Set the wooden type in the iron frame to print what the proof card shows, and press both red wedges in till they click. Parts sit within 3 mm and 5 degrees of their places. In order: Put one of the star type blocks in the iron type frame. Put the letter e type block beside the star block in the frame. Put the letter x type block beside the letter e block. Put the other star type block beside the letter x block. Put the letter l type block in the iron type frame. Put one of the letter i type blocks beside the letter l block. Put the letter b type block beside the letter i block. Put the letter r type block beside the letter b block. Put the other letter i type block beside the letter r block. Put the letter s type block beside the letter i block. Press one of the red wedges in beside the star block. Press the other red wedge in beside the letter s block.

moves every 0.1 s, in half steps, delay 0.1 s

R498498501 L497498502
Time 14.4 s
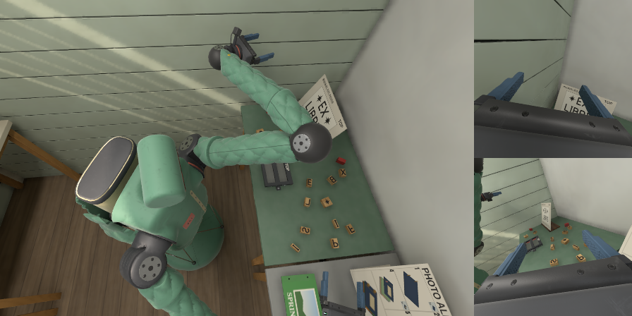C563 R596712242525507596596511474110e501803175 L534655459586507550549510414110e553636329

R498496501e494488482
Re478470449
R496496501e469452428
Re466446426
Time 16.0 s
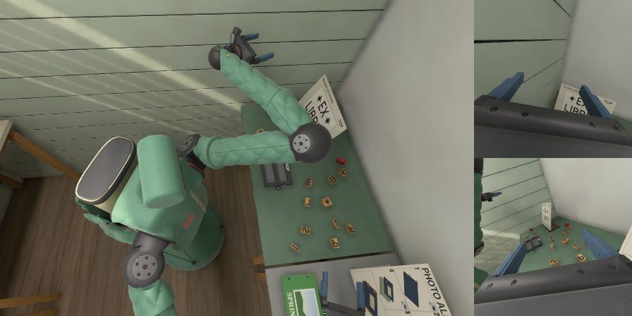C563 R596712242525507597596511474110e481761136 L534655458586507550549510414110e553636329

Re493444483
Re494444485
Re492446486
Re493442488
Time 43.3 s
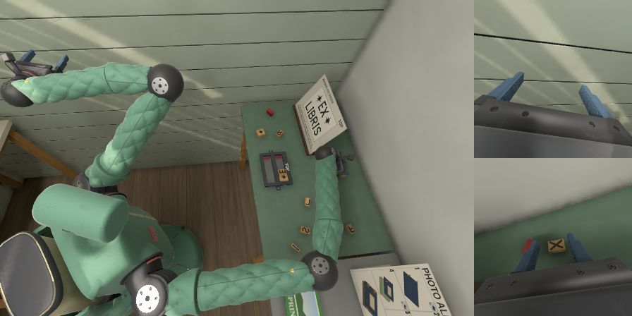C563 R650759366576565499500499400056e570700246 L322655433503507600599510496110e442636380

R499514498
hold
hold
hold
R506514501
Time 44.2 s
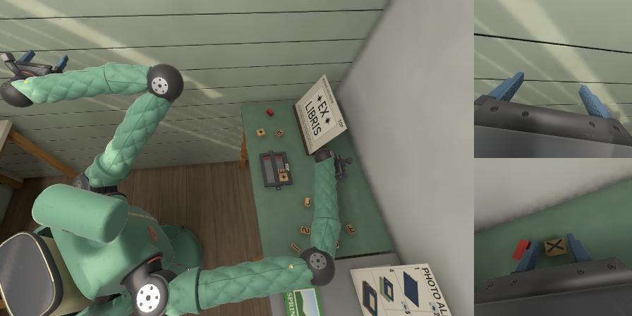C563 R653769366577564498498500400056e570706249 L322655433503507600599510496110e442636380

hold
hold
hold
R497496500500500500460
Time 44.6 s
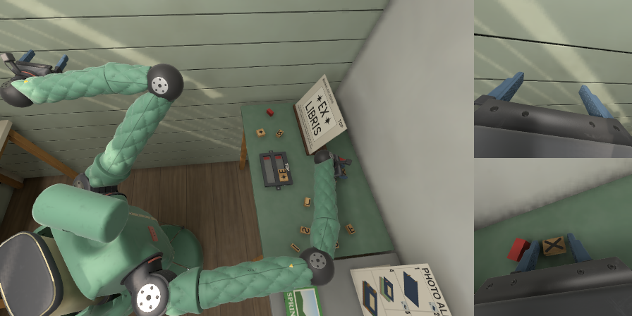C563 R653770365577564498498500400056e570706249 L322655433503507600599510496110e442636380

R497496500500500500460
R497496500500500500460
R497496500500500500490
R497490500500500500490
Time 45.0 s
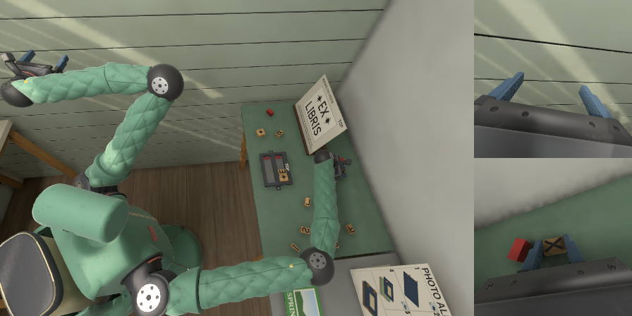C563 R653770365576564498498500400041e570707249 L322655433503507600599510496110e442636380

R496464501500498500490e497492512
R488434501500494500500e495472504
R468420504500484500500
R448428503497472500500
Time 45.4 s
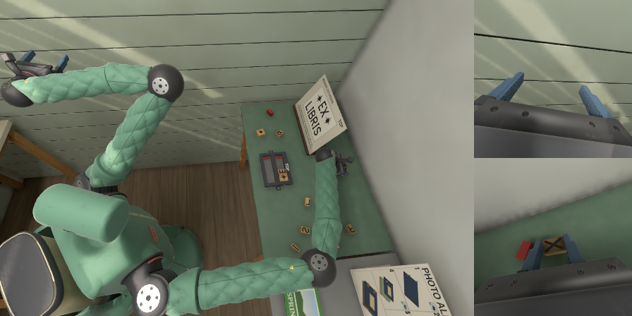C563 R651762366576564500501500400041e570703248 L323655433503507600599510496110e442637380

R435450506497464500500
R433474507498462501500
R432492508498462501500
R432498508499460498500
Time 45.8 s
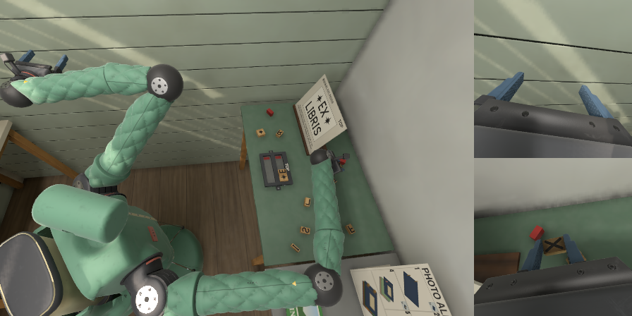C563 R639754367574565518525498403041e570697236 L322655432503507600599510496110e442637380

R429498508499460498500e502504459
R427498509499460498500e501504464
R427496509497460500500e500502466
R429498508498460501500e500506470
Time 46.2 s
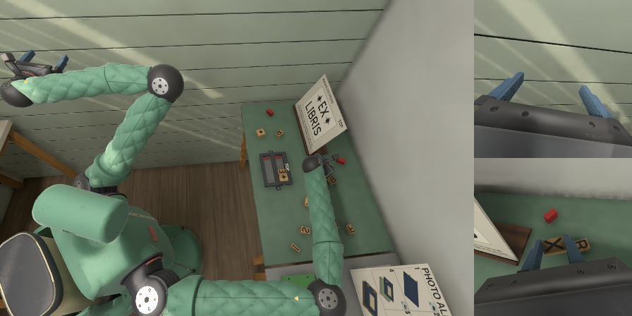C563 R624754369567564538552496414041e570697225 L322655433503507600599510496110e442637380

R432498508498460501500e500506470
R430498507499460498500e500506473
R429498508499460498500
R428496506499460498500
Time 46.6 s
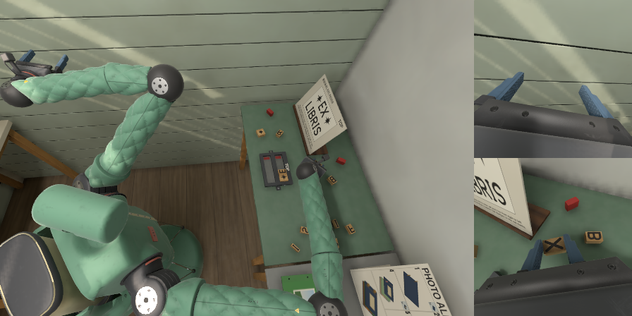C563 R610754370554564554574495433041e570697217 L322655433503507600599510496110e442637380

R430496507500460500500
R428496506500460500500e498500484
R429498508499460498500e498496491
R429496508499460498500e498494494
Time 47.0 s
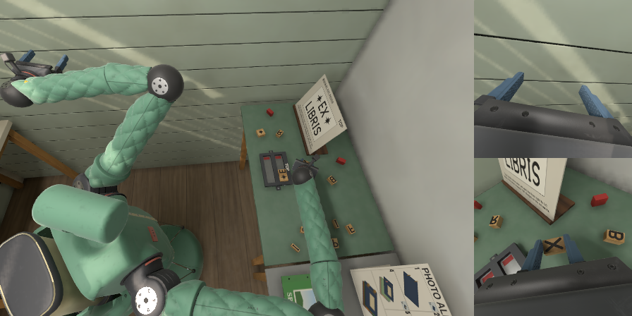C563 R594754372535564568591493459041e569697210 L322655432503507600599510496110e442637380

R428498506499460498500e499498496
R428498506499460498500e500502500
R429496505499462498500e501502504
R429498505500462500500e502506506
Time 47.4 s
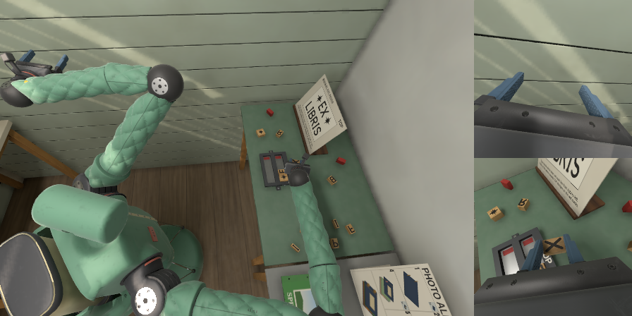C563 R579754373516564575599492486041e568696208 L322655433503507600599510496110e443637380

R431506504502462499500e504516509
R436516505502464499500e507526510
R455530503500476500500e508528514
R477536502500488500500
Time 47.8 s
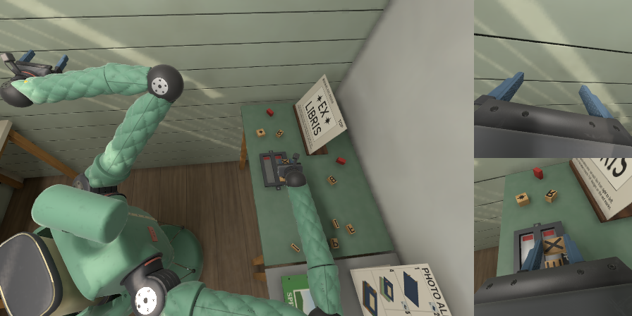C563 R568756374499564577599491508041e569698207 L322655433503507600599510496110e443637380

R490526500
hold
R497496500
hold
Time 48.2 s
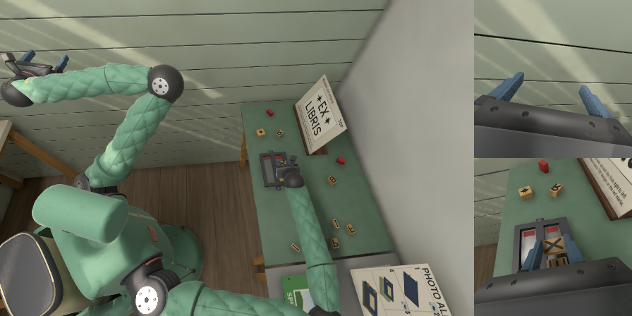C563 R567761374497564577599491511041e569700208 L322655433503507600599510496110e443637380

R497500500
R498510497
R498518494
R498516497
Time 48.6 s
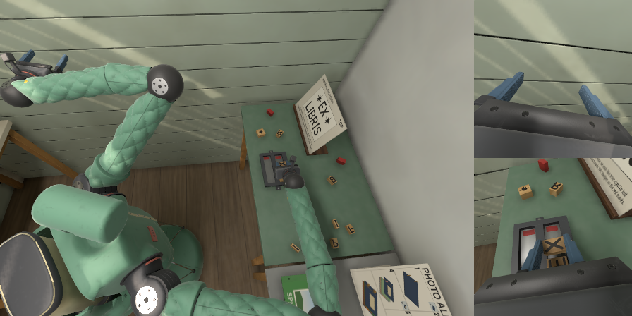C563 R567763374497564577599491511041e569701208 L322655433503507600599510496110e443637380

R496510498
R494504499
R493500498
R494500499499500506500
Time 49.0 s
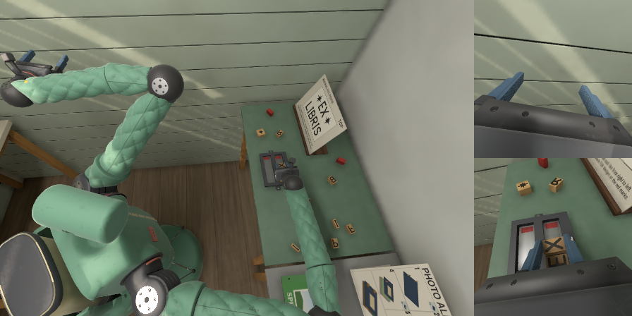C563 R567765373497564577599491511041e570702208 L322655433503507600599510496110e443637380

R497504500498500511500
R499510498498500511500
R499510498500500510500
R499508498
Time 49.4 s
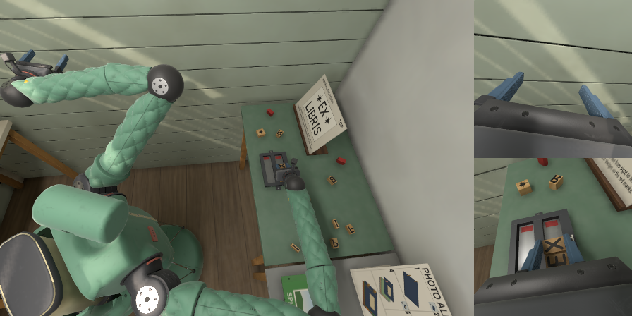C563 R567767373493564576599498511041e570704207 L322655433503507600599510496110e443637380

R497502500500500503500
R497498500
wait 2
R497498500500500500515
Re502500509
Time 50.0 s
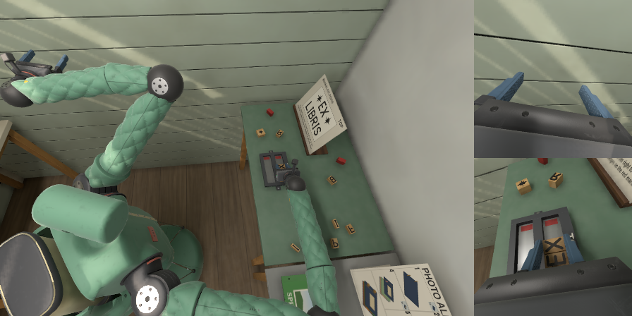C563 R567768373491564576599500511041e570706207 L322655433503507600599510496110e442637380

hold
hold
hold
hold
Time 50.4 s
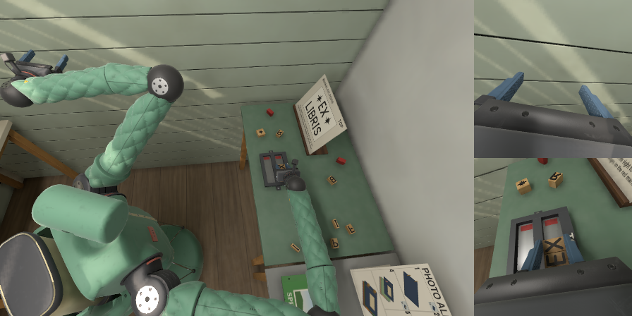C563 R567768373491564576599500511041e570705207 L322655433503507600599510496110e443637380

hold
hold
R494480502
R493450508
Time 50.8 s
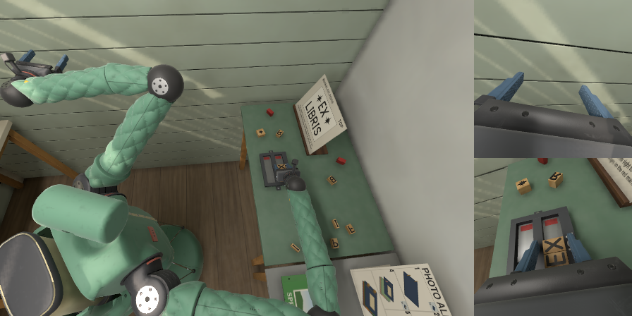C563 R567768373491564576599500511056e570705207 L322655433503507600599510496110e443637380

R484434529499496498500
R469442563499492498500
R453464592500488500500e507490601
R452486600500486500500e506500610
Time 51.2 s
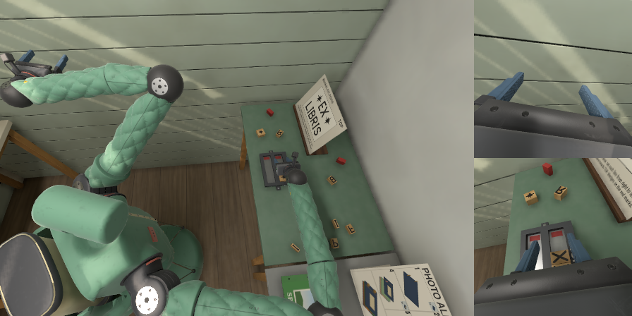C563 R563757382489564576599500515056e571701218 L322655432503507600599510496110e442637380

R450492604500486500500
R450496601499488498500
R447494603500488500500
R449496600500486500500
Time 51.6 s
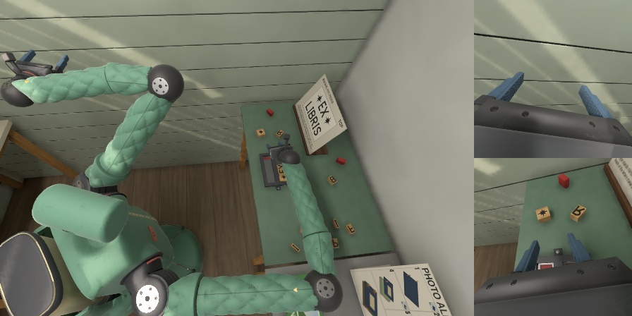C563 R555756401482565574597500524056e571701235 L323655433503507600599511496110e443637380

R449500600500486500500e487528614
R452506597502488499500
R463516574502492499500
R480532540
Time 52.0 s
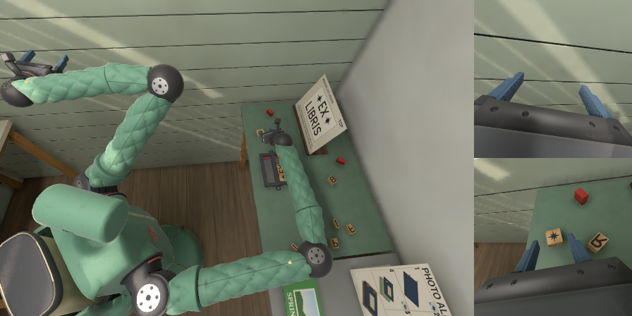C563 R545757422475565572594500533056e568705257 L322655433503507600599510496110e443637380

R492528513502498499500
R497514500
hold
hold
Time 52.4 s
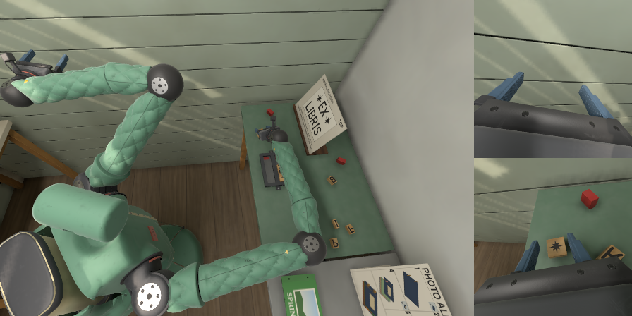C563 R542763428473565571594500535056e568709263 L322655433503507600599510496110e442637380

hold
R496514505
R495530511500502500500
R496538508
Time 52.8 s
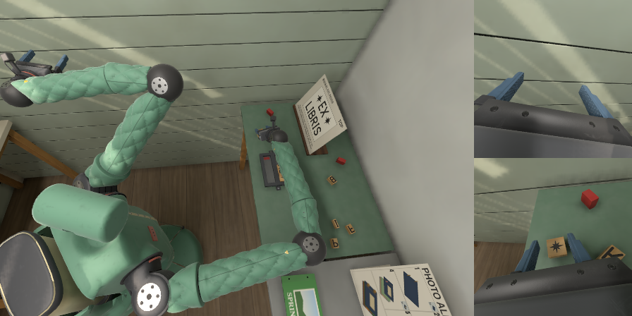C563 R542765428473565571594500535056e567711265 L322655433503507600599510496110e442637380

R500528503
R499516498
hold
hold
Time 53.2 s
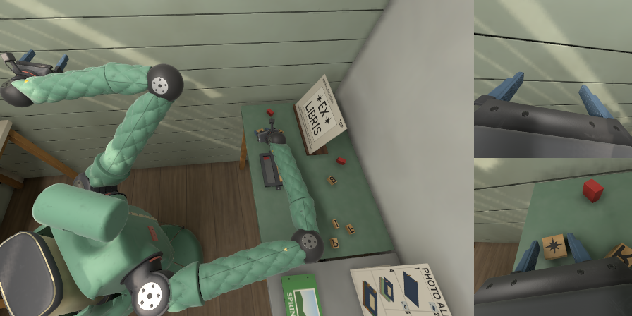C563 R542770429474565571594500535056e567713265 L322655433503507600599510496110e442637380

hold
R499498498
hold
R500498497
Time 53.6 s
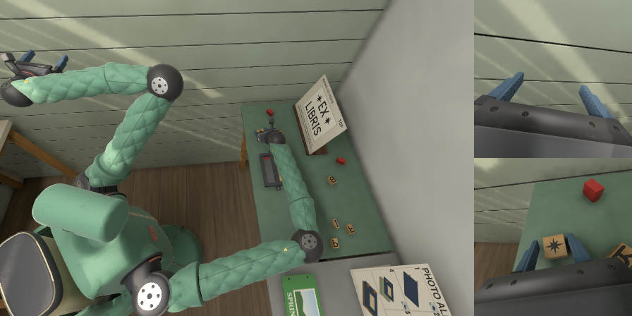C563 R542770429474565572594500535056e567712265 L322655433503507600599510496110e442637380

hold
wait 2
R499498498500500500460
R499498498500500500460
R499496498500500500460
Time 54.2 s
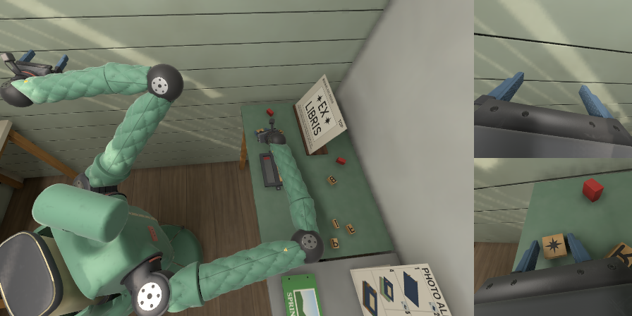C563 R542771429474565571594500535056e567713265 L322655433503507600599510496110e442637380

R499496498500500500460
R499496498500500500490
R498496497500500500490
R498482497500500500490
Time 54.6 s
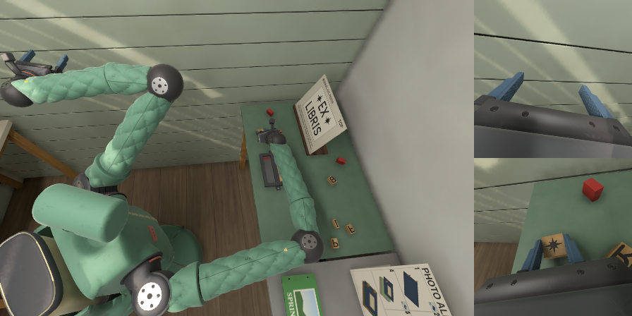C563 R542771429474565571594500535041e567713265 L322655433503507600599510496110e442637380

R501456494
R509436478500502497500e501470487
R522432452500506497500
R533444431502510496500
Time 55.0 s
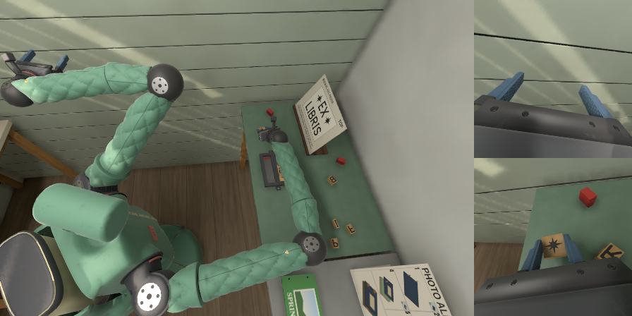C563 R544762426475565572594499533041e568708263 L322655433503507600599510496110e442636380

R544466415502514496500
R545486410500514497500
R549494407499514496500e508484417
R547496408501512494500e505486419
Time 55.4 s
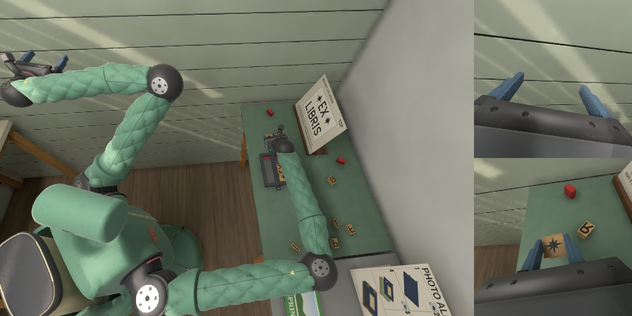C563 R554756406485565575597496523041e570699241 L322655433503507600599510496110e442637380

R545496410501512494500e502488419
R544500411501514494500
R540506416499514496500
R530518436500510497500
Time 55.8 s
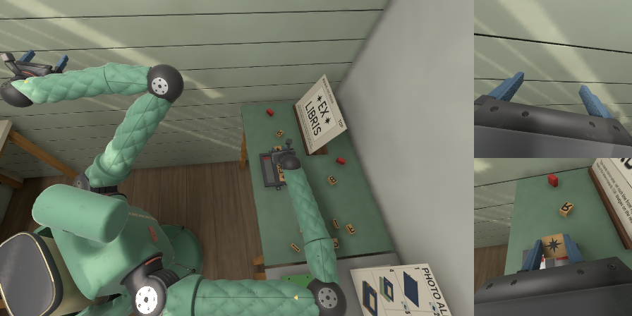C563 R563757388495565576599492514041e570695222 L322655432503507600599510496110e442637380

R518528464
R503528488499502498500
R499512498
hold
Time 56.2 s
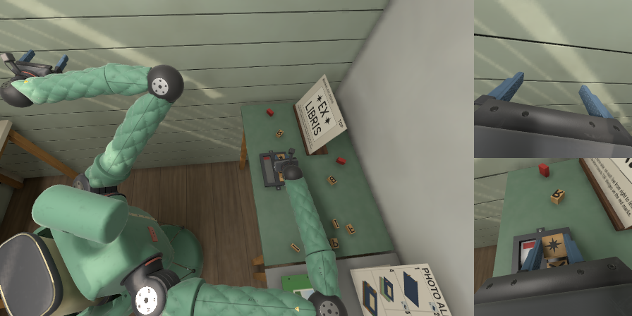C563 R566762383497565576599491511041e570697218 L323655433503507600599510496110e443637380

hold
hold
hold
hold
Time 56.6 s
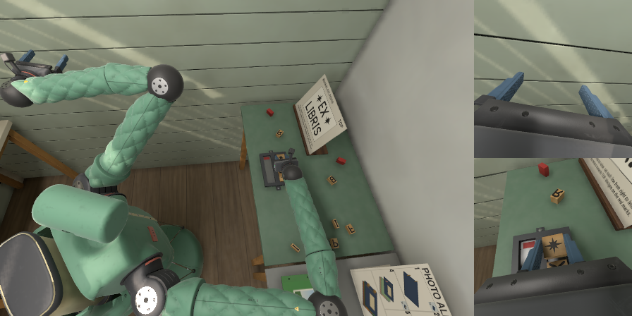C563 R566762383497565576599491511041e570697218 L322655432503507600599510496110e443637380

R495498504
hold
R496496501
hold
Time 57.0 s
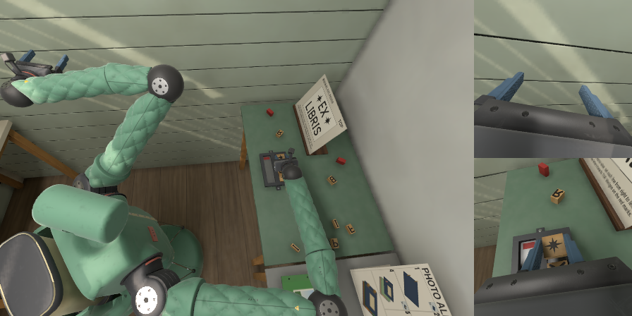C563 R566762383497565576599491511041e570697218 L322655433503507600599510496110e443637380

hold
R498508497e503510510
R498518494503500500500e503514508
R496518495
R498510497
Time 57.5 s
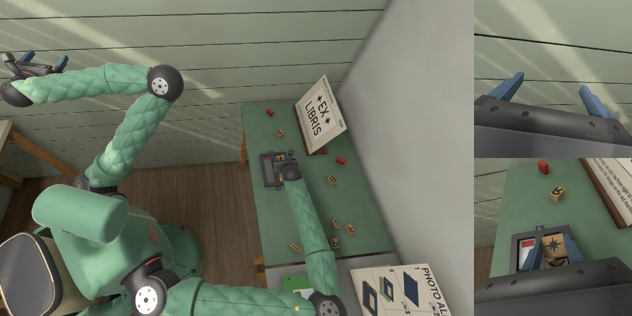C563 R566764382497564577599491511041e570698218 L322655433503507600599510496110e443637380

R496504498
R493502498
R494502499499500506500
R497504500498500511500
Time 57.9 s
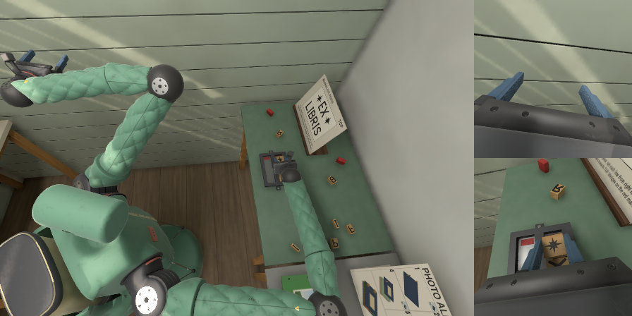C563 R566766382497564577599491511041e570699217 L322655433503507600599510496110e443637380

R499510498498500514500
R499510498500500510500
R499506498499500506500
R499502498
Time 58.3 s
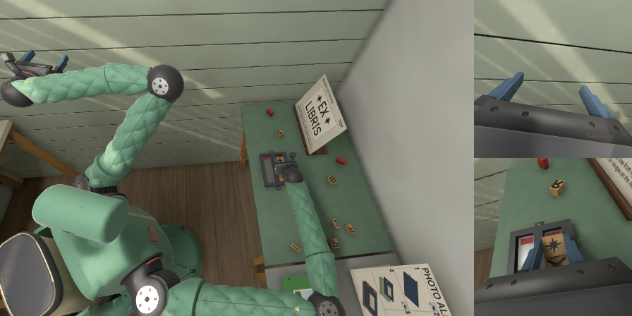C563 R566768382492564576599500511041e571702217 L322655433503507600599510496110e443637380

hold
hold
hold
R497496500500500500515
hold
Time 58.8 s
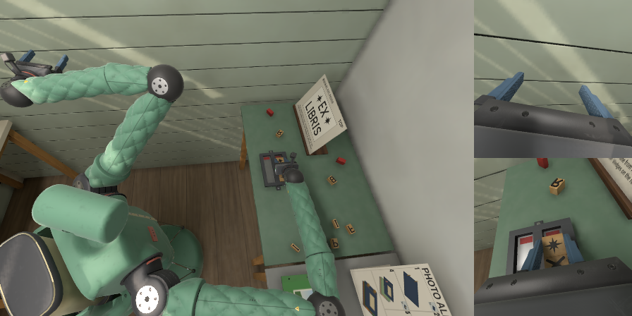C563 R566769382491564576599500511047e571703217 L322655433503507600599510496110e443637380

hold
hold
R496492501
R498466497499498498500
R502438489499494498500e498494491
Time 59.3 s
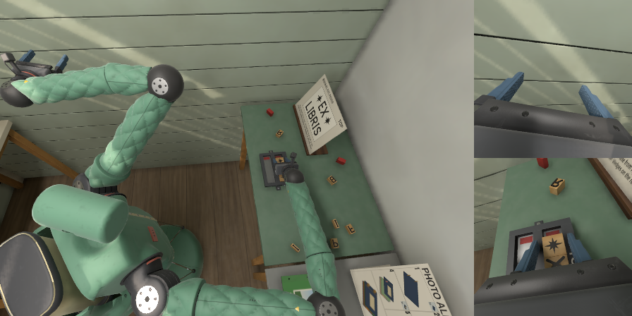C563 R566768382491564576599500511056e571703217 L322655433503507600599510496110e443637380

R515434469499482498500
R527452448496468498500
R533476434494462499500
R533488434494460499500
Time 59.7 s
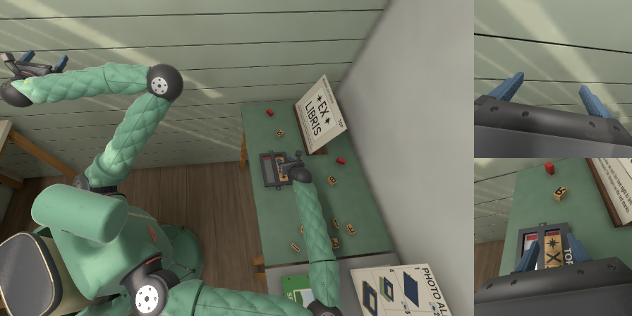C563 R569757376483566573597499523056e570705210 L322655433503507600599510496110e443637380

R531498435494460499500
R533498436496460498500e501530492
R531496435496460498500
R533496434495460496500
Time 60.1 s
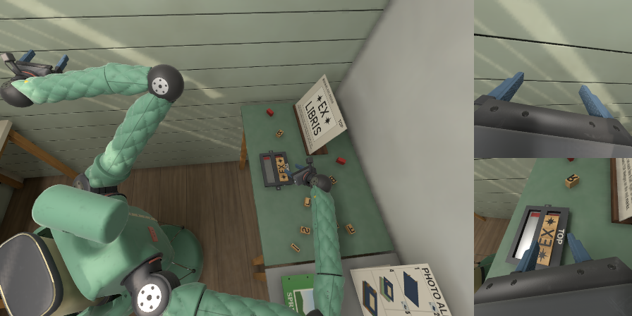C563 R578757360462569562585500553056e570715202 L322655433503507600599510496110e442637380

R533498434495460496500
R533498434495460496500
R533498434495460496500
R534498435495462494500e502498513
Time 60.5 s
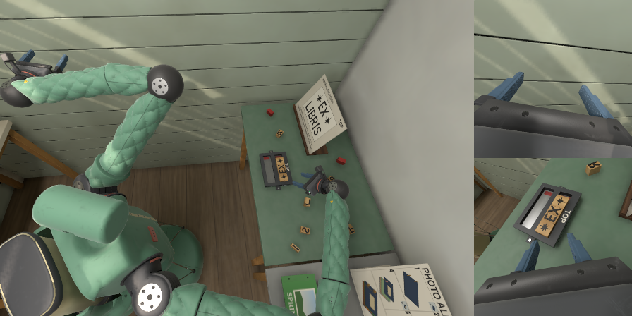C563 R584756347449571549569500572056e570717201 L322655432503507600599510496110e442637380

R533498434495460494500
R531498435495460494500
R531504435495462494500
R531510440496466495500
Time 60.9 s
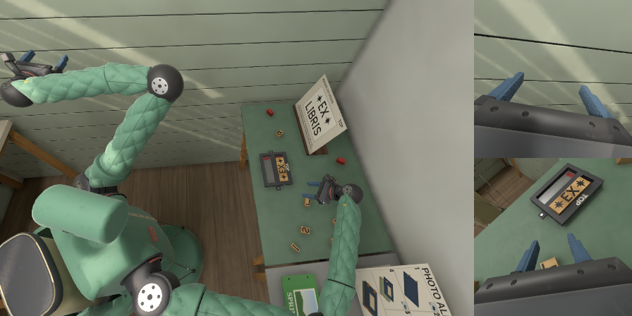C563 R591757334441574532546499589056e570717201 L322655433503507600599510496110e442637380

R520524460498476497500
R510536480498486497500
R501528494
hold
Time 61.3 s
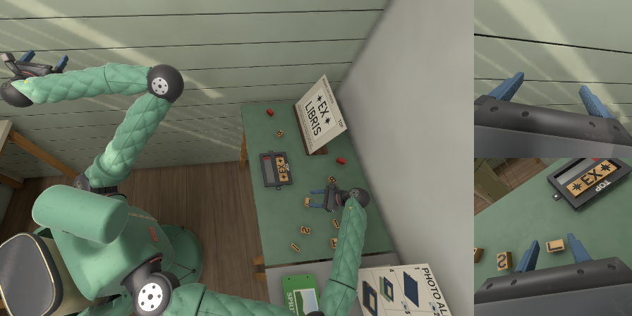C563 R597763324438576519529499596056e570719202 L322655433503507600599510496110e442637380

R497496500
hold
hold
hold
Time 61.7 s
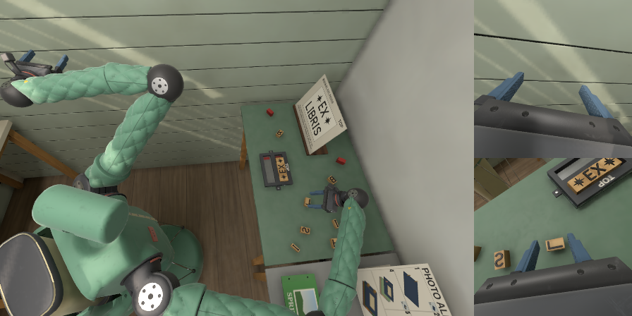C563 R597763324438576519529500596056e570719202 L322655433503507600599510496110e442637380

R491514502e503502515
R485530503
R487534502
R496528501
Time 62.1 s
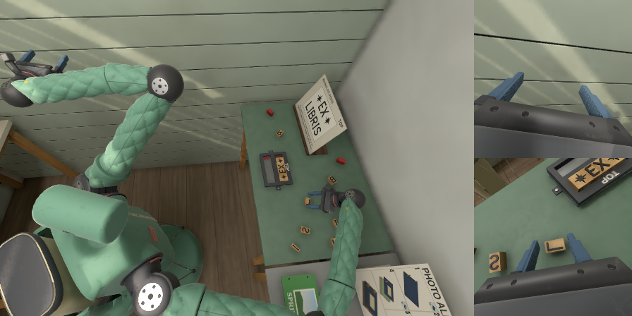C563 R595767325438576519529500596056e570720202 L322655433503507600599510496110e442637380

R497516500
hold
hold
hold
R497496500500500500460
